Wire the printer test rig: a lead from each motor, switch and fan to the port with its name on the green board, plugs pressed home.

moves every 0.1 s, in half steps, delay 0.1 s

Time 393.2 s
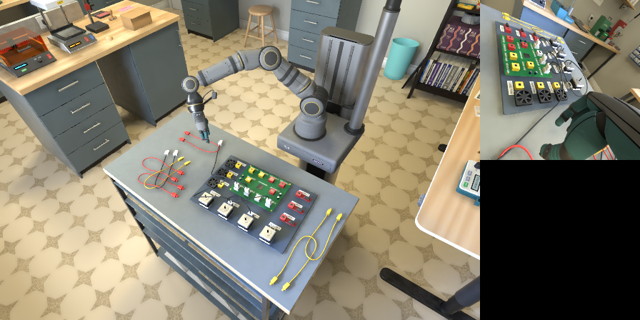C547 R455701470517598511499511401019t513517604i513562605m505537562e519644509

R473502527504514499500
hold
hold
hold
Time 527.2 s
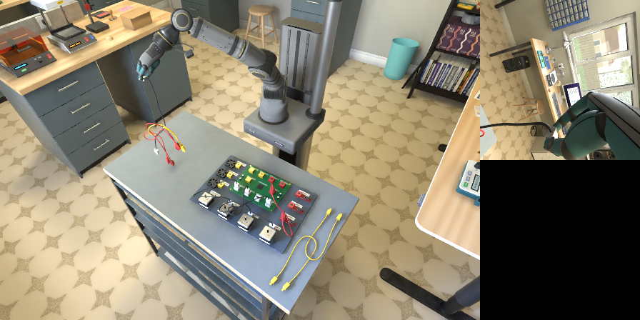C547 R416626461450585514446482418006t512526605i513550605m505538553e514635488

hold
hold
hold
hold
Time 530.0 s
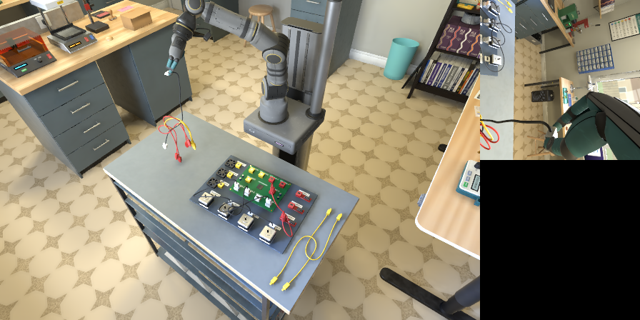C547 R438627471451587503489497401006t513526605i513550605m505538553e527626499

R527502514506484495500
R526502513505484496500
R515500509
R507500505502494499500
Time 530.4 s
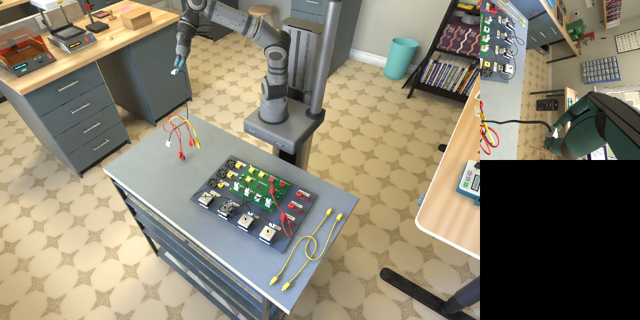C547 R442628473453588501498500400006t513526605i513550605m505538553e528625501

hold
hold
hold
hold
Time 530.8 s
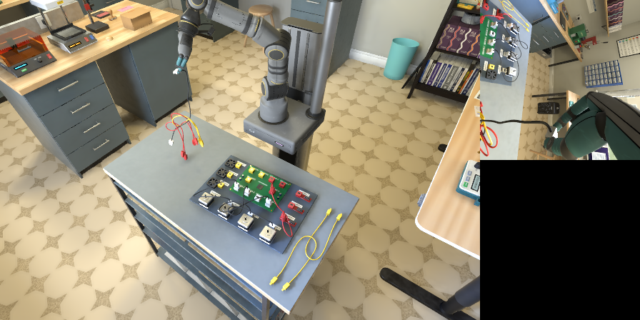C547 R443628473453588501501501400006t513526605i513550605m505538553e529625502

hold
hold
hold
hold
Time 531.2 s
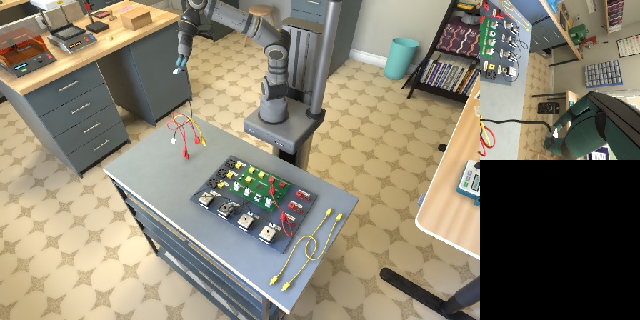C547 R443628473453588501501501400006t513526605i513550605m505538553e529625502

hold
hold
hold
hold
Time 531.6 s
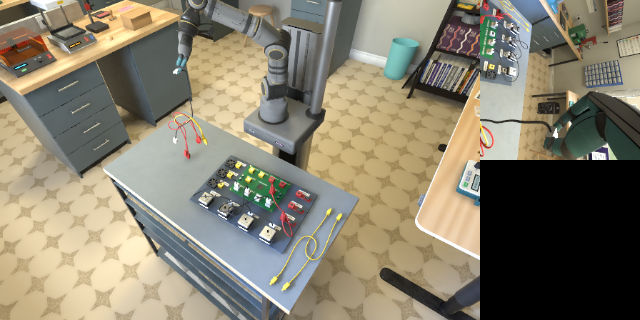C547 R443628473453588501501501400006t513526605i513550605m505538553e529625502

hold
hold
hold
hold
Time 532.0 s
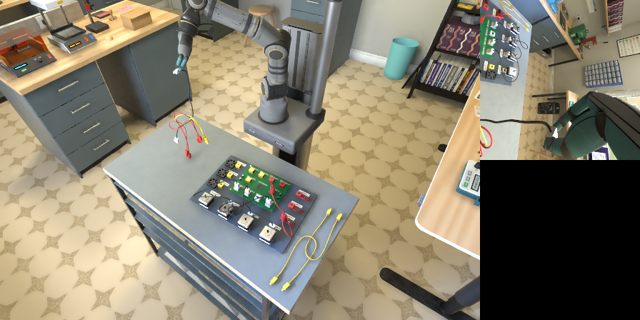C547 R443628473453588501501501400006t513526605i513550605m505538553e529625502

hold
hold
hold
hold
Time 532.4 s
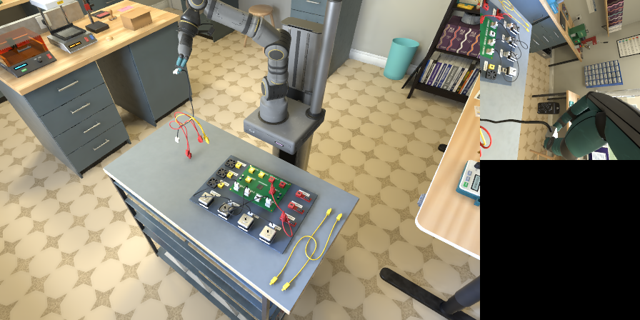C547 R443628473453588501501501400006t513526605i513550605m505538553e529625502

hold
hold
hold
hold
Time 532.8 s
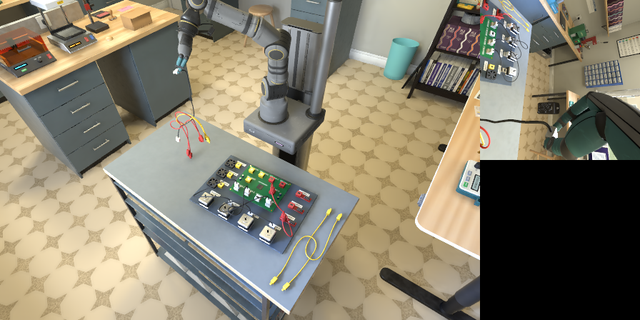C547 R443628473453588501501501400006t513526605i513550605m505538553e529625502

hold
hold
hold
hold
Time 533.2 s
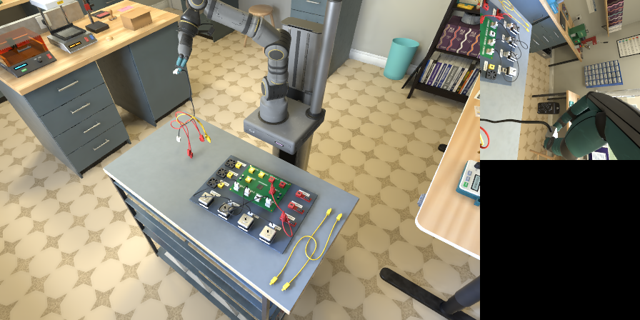C547 R443628473453588501501501400006t513526605i513550605m505538553e529625502

hold
hold
hold
hold
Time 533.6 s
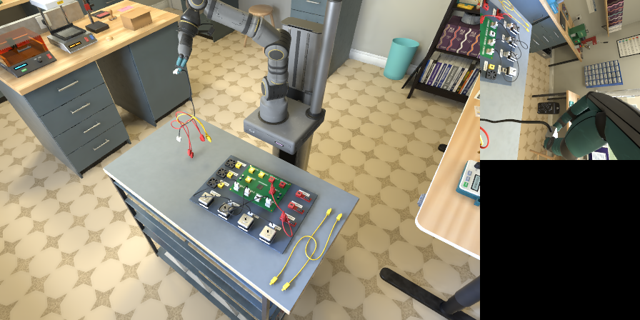C547 R443628473453588501501501400006t513526605i513550605m505538553e529625502

hold
hold
hold
hold
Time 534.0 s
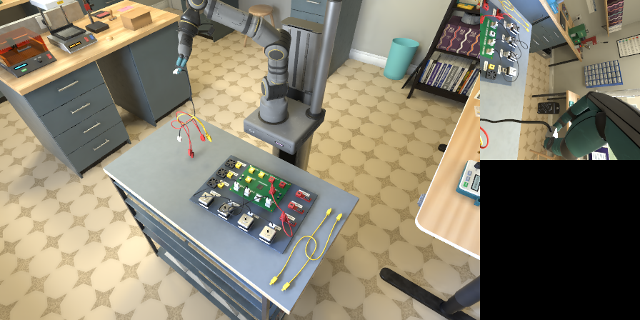C547 R443628473453588501501501400006t513526605i513550605m505538553e529625502

hold
hold
hold
R496508498
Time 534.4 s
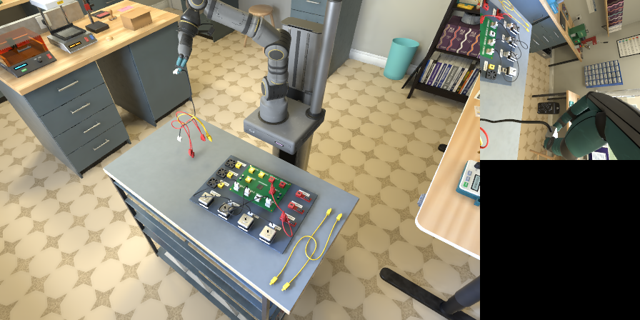C547 R443628473453588501501501400006t513526605i513550605m505538553e529625502

R492518499
R486532499
R482542500
R479550499
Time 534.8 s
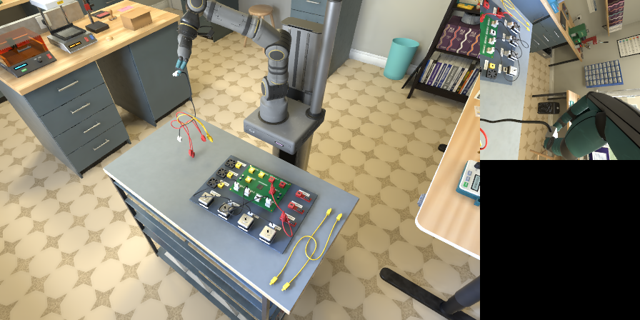C547 R442630473453588500501501400006t513526605i513550605m505538553e529625501

R474552500
R470550501
R464548503e484504493
R460544504
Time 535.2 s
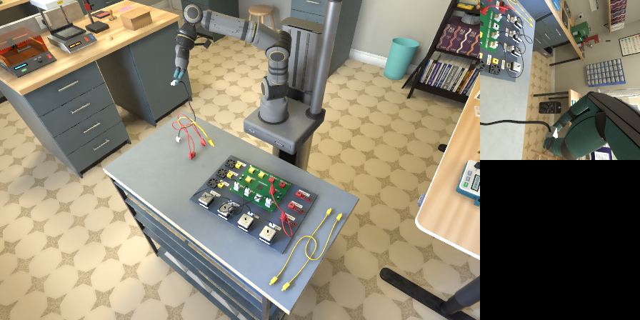C547 R437641473453588500501501400006t513526605i513550605m505538553e528625500

R457544504
R458542503
R458542503
R460544502
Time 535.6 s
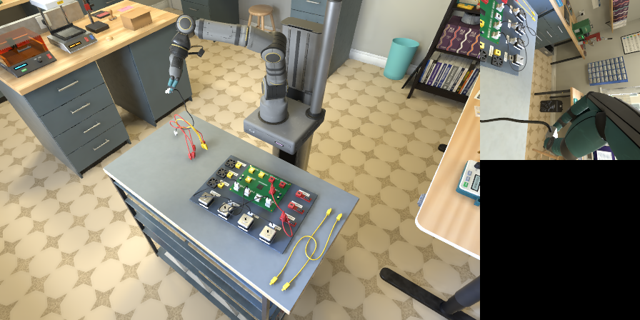C547 R431648474453589501501501400006t513526605i513550605m505538553e524626500

R462546500
R465548498
R468548498
R469550497
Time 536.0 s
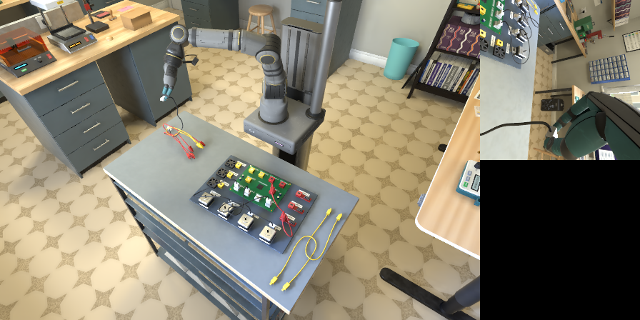C547 R423657474453589501501501400006t513526605i513550605m505538553e518627498

R469552497e476516480
R469552497
R470552498
R470550498
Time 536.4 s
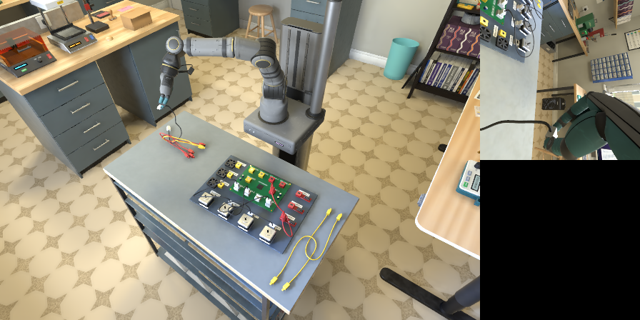C547 R419665473453589501501501400006t513526605i513550605m505538553e515629496

R472552497
R472552494
R472552491
R474552493
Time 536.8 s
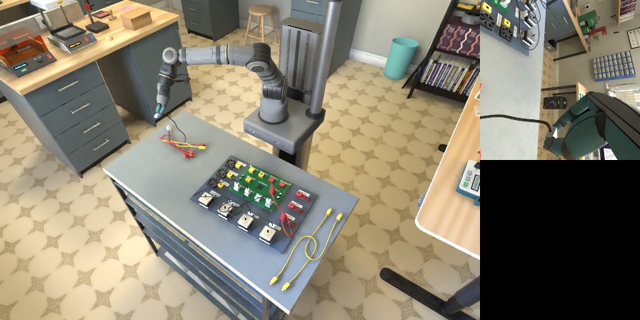C547 R413674473453589501501501400006t513526605i513550605m505538553e510632494

R475550492
R479540494e480520485
R485530494
hold
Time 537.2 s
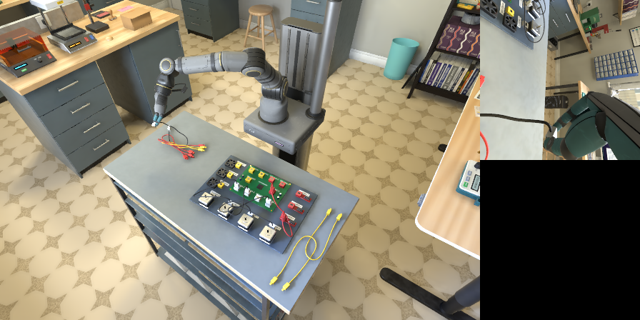C547 R409683471453589501501501400006t513526605i513550605m505538553e506636492

hold
hold
R500500500
hold
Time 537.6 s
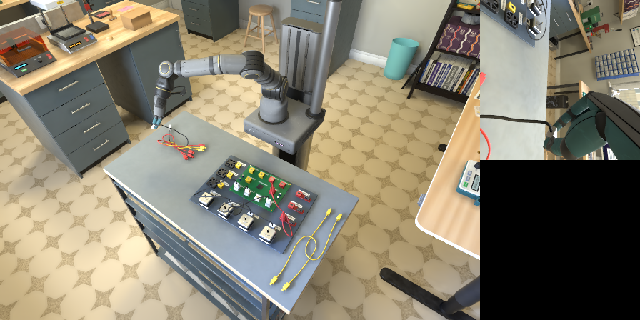C547 R408685471453588501501501400006t513526605i513550605m505538553e505637491

hold
hold
hold
hold
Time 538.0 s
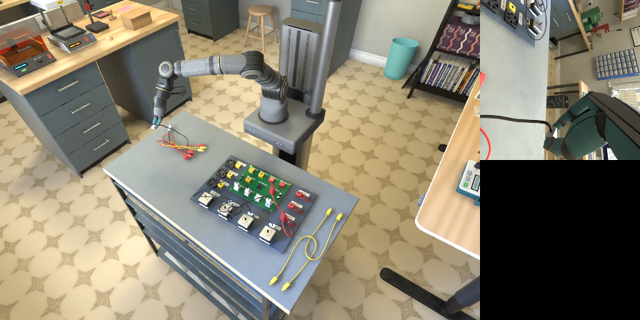C547 R408685471453588501501501400006t513526605i513550605m505538553e505637491

hold
hold
hold
hold
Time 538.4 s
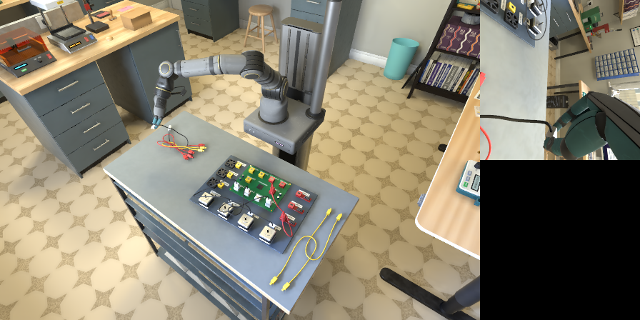C547 R408685471453588501501501400006t513526605i513550605m505538553e505637491

hold
hold
hold
hold
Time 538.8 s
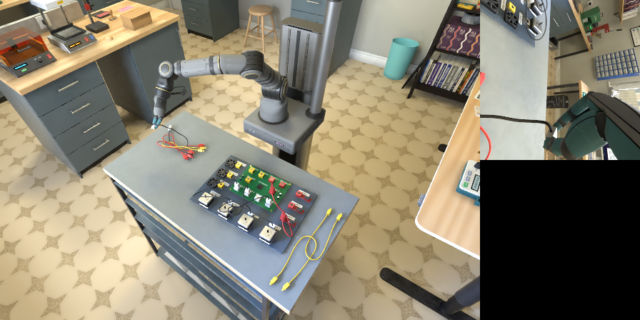C547 R408685471453588501501501400006t513526605i513550605m505538553e505637491

hold
hold
hold
hold
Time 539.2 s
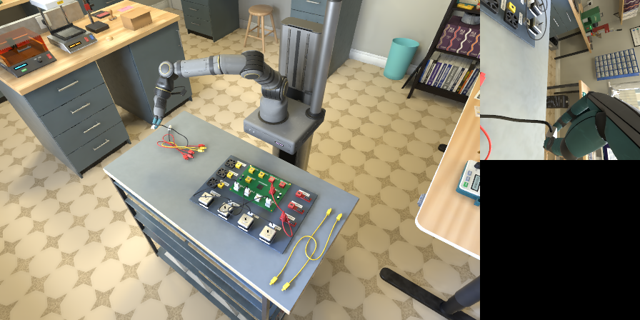C547 R408685471453588501501501400006t513526605i513550605m505538553e505637491

hold
hold
hold
hold
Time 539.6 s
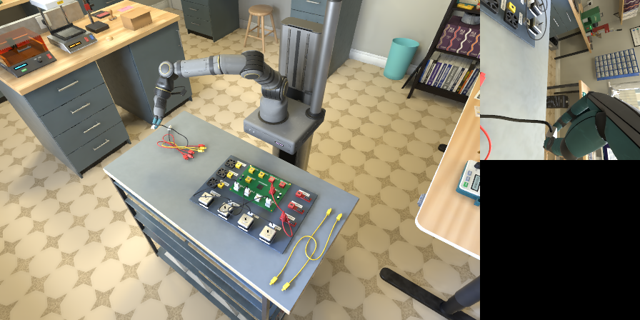C547 R408685471453588501501501400006t513526605i513550605m505538553e505637491

hold
hold
hold
hold
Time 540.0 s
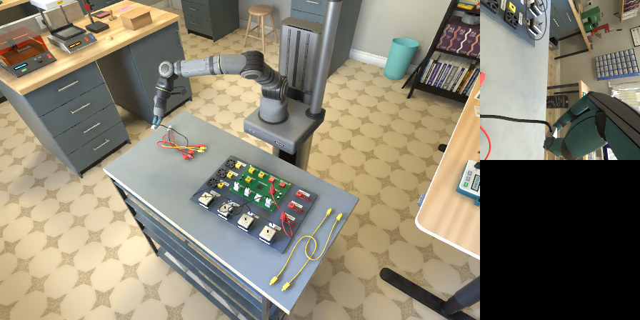C547 R408685471453588501501501400006t513526605i513550605m505538553e505637491

hold
hold
hold
hold
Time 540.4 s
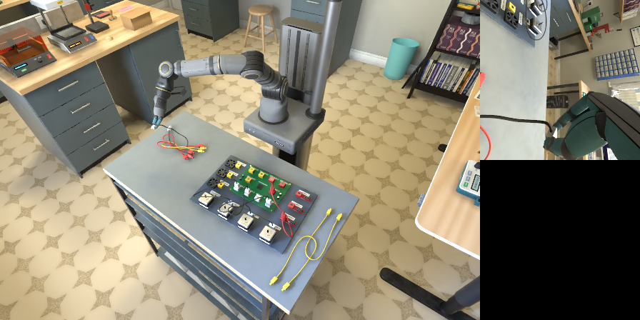C547 R408685471453588501501501400006t513526605i513550605m505538553e505637491

hold
hold
R499498506501504494500
R502498512500510490500
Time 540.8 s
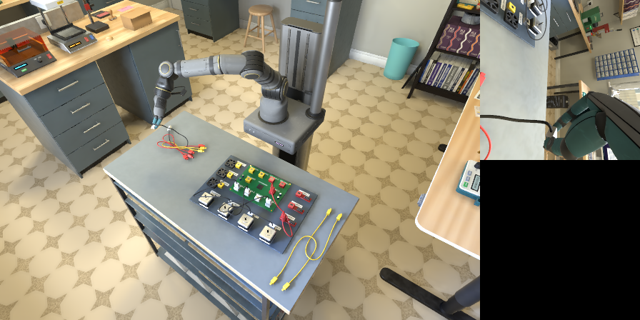C547 R408685471453588501501501400006t513526605i513550605m505538553e505637491

R503496523499520480500
R507496531497528474500
R507494538496532470500
R509496539495534468500
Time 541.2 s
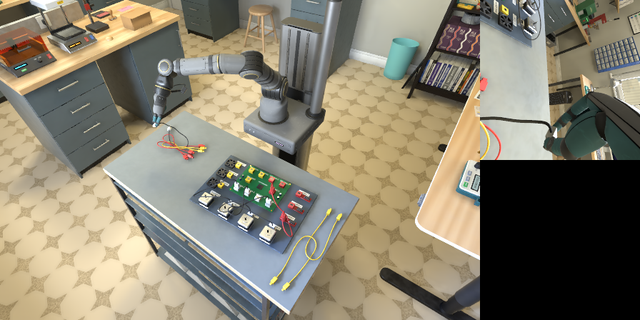C547 R409685474463593504491501400006t513526605i513550605m505538553e504637491

R510496538495534468500
R511498535495534468500
R512498531496534470500
R516500529499534470500e492508496
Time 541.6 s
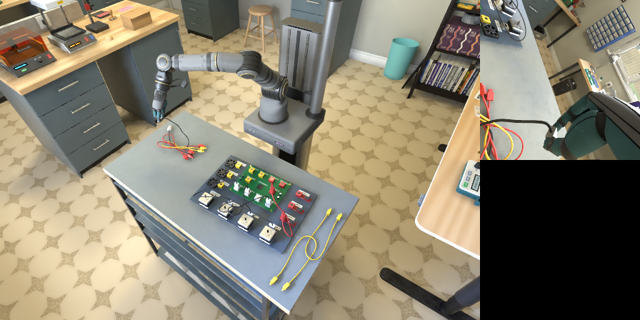C547 R412685482485599507468502405006t513526605i513550605m505538553e501637493

R519500526499534470500e493508495
R519502526499534470500
R520502525499534470500
R522502524502536470500
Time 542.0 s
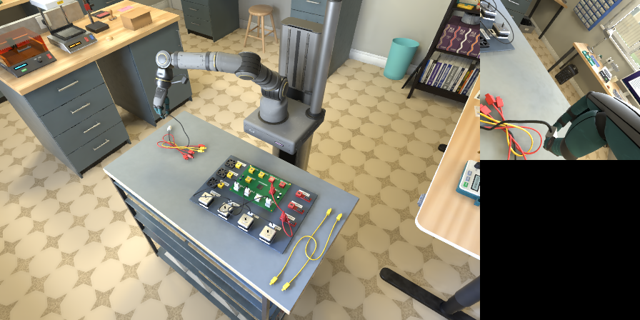C547 R416685487505600507450509414006t513526605i513550605m505538553e501638492

R525504518502536470500
R529506513504534471500
R531508513504534471500
R533508512504534471500e504508486
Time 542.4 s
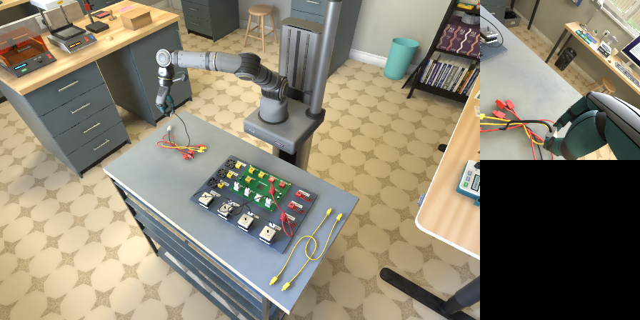C547 R420685489522597506436519425006t513526605i513550605m505538553e501639492

R533508512504536471500
R532508510506536472500
R531508513507538474500
R533506512510538474500
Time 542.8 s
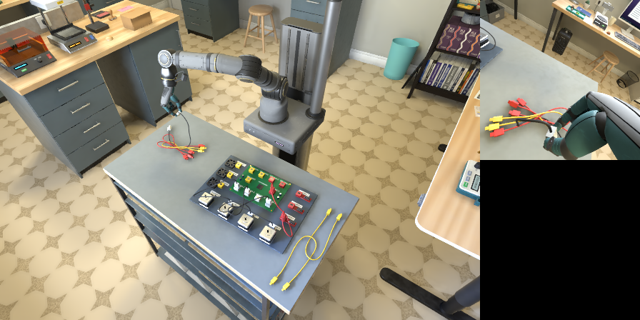C547 R427687492540592502426533441006t513526605i513550605m505538553e502640489

R533508512513538474500
R531508513513536474500
R532508510513536474500e503514485
R532510510513536474500e502516483
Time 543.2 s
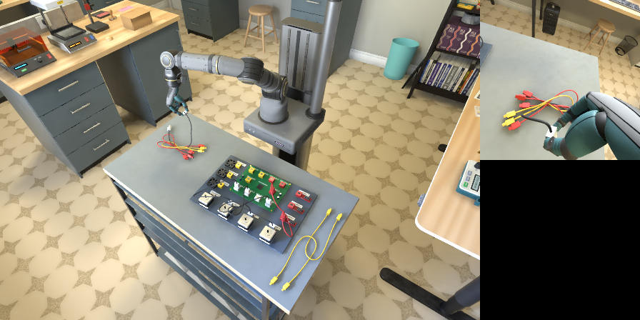C547 R433688494553585496421548462006t513526605i513550605m505538553e503641487

R529514504515536477500e505520478
R527516499519534479500
R526520494522534480500
R525522493522532477500
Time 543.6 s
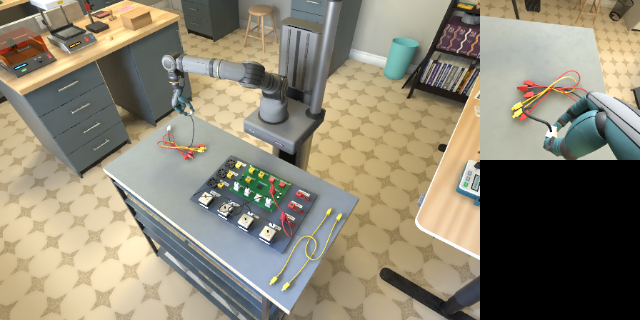C547 R439690495563577491423562485006t513526605i513550605m505538553e504644484

R525524493522530477500
R524522491520528476500
R516516495513520484500
R507508497
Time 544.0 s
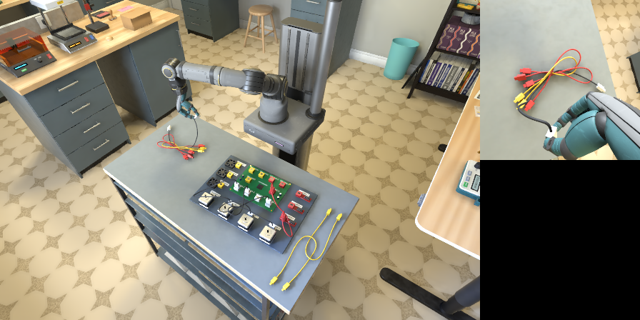C547 R444694493571569488431572508006t513526605i513550605m505538553e504648480

hold
hold
hold
R504502499503504497500
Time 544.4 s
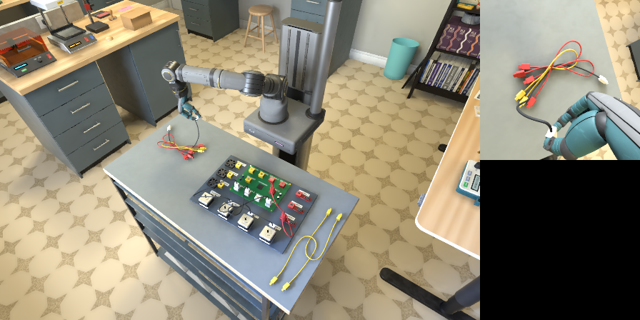C547 R445695493573567486434574513006t513526605i513550605m505538553e504649479

R507506497506512495500e506498498
R515512493511524491500e509496498
R520516489514532489500e512494498
R527518489517536486500e513496497
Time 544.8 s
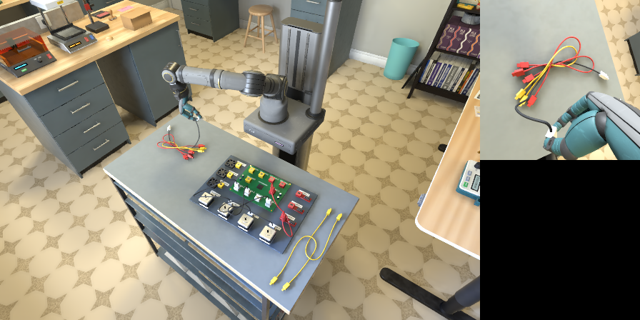C547 R446696492574566483437575520006t513526605i513550605m505538553e505649479

R527518486520536486500e515494496
R528520487523536487500e514502491
R527520486526534487500e514504491
R529522484528534487500e514504491
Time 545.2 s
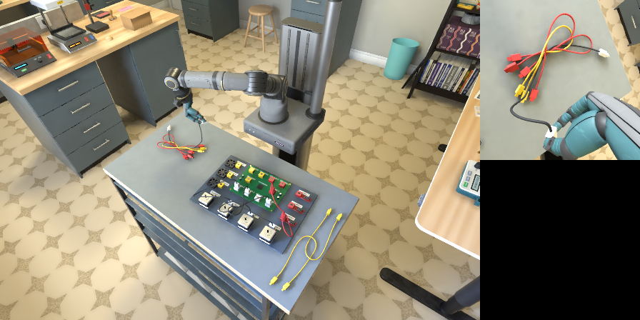C547 R452700489574562473452576544006t513526605i513550605m505538553e508648478

R529520484530532486500e515498496
R530520486531530488500e513500494
R529518484535526489500e514510489
R529518484536524491500e514510489
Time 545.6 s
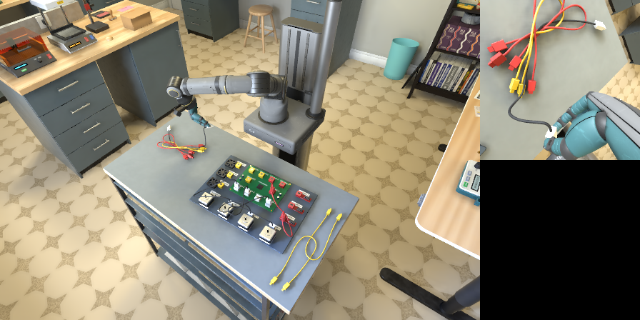C547 R456703487573561470467570563006t513526605i513550605m505538553e510648477

R529520482539522491500e513512487
R529518482541520493500e511506491
R529518482542516494500e511514486
R527518483542512497500e513518484
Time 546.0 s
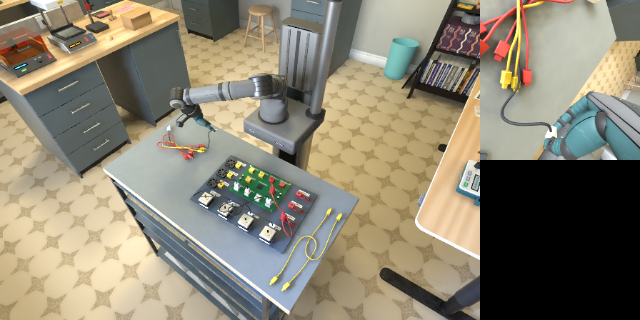C547 R462706484573564475481554582006t513526605i513550605m505538553e512650475

R527520483543510499500e513518484
R526520481545508502500e516524482
R528524480547506503500
R526530481545502507500
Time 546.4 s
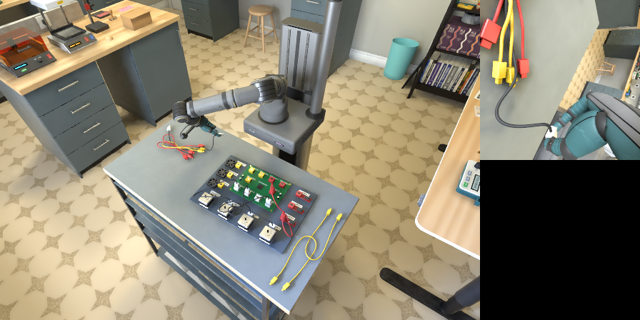C547 R467710481571569490488527595006t513526605i513550605m505538553e516655471

R527536483540500508500
R527538489532500508500
R528540493522500505500
R526538497
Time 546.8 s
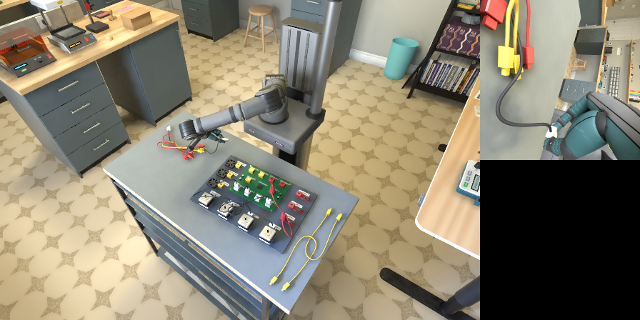C547 R472716478568573505487505599006t513526605i513550605m505538553e519661468

R524534501
R518526503
R514518504500500500500
R507510502
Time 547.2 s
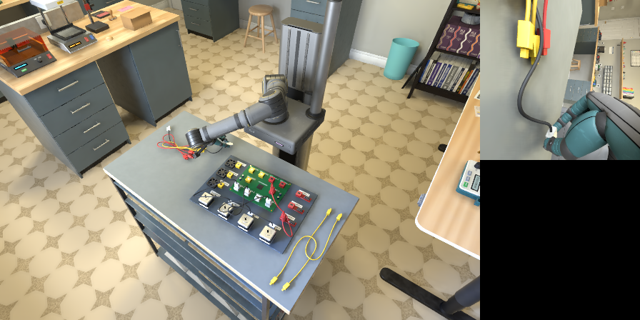C547 R476722478567573508487500599006t513526605i513550605m505538553e523664466

hold
hold
hold
hold
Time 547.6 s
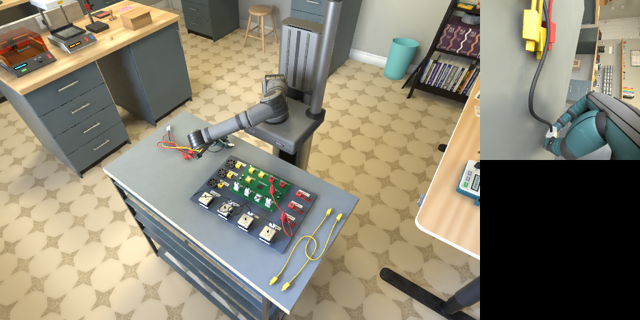C547 R477724478567573509487500599006t513526605i513550605m505538553e524664466

hold
Rt503519493i503482493
Rt501509498i501492498
Rt500499500i500501500
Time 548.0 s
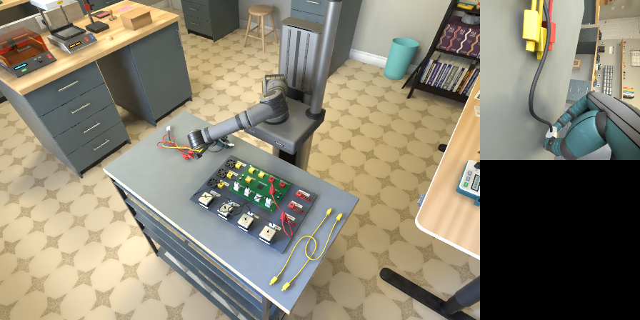C547 R477724478567573509487500599006t513526605i513550605m505538553e524664466

hold
Rt500498500i500501500
Rt500498500i500501500
Rt500496500i500503500
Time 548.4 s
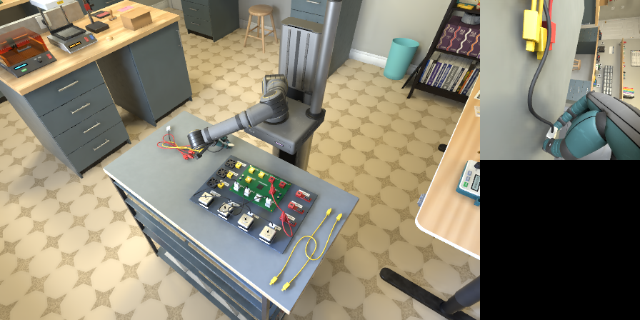C547 R477724478567573509487500599009t513524605i513553606m505538553e524664466

Rt500492499i500510499m500499504
Rt500494500i500509500m500499503
Ri500506500m500499507
Rt500499500m500499506
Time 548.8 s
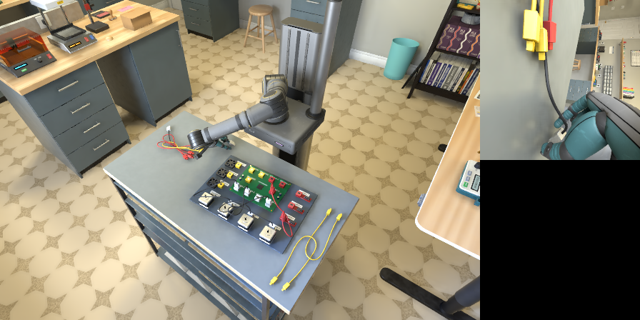C547 R477724478567573509487500599019t513517604i513561606m505537555e524664466

Rm500500505
Rm500500503
R498498501
R497494500m500500501
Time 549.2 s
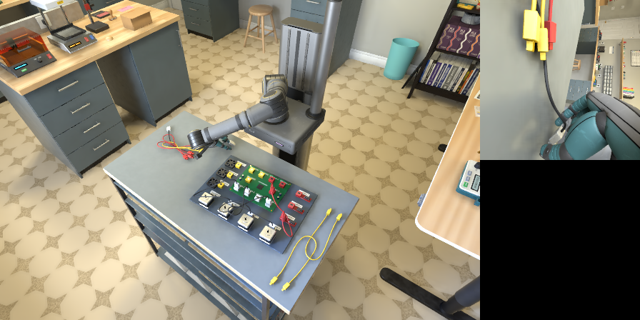C547 R477724478567573509487500599019t513517604i513562606m505536561e524664466

R489484499m500500501
R477472498
R462454497
R448438496
